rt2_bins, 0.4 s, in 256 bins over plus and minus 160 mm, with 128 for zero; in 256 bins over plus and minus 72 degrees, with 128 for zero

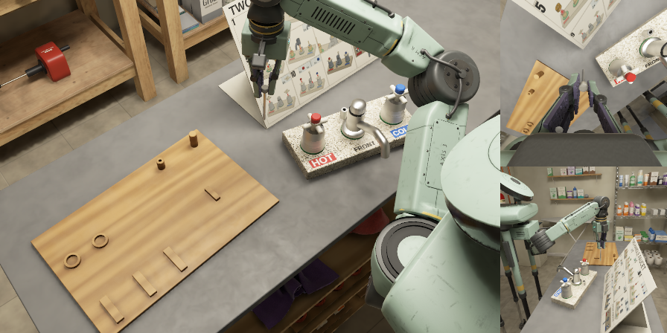R 663 -153 193, 0 0 -100, -87 -50 0, 13. Base. Camera 172 435 943, 40 -44 -80, -75 -66 -1

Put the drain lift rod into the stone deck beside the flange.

0 87 62 123 128 128 128 243 128 128 128
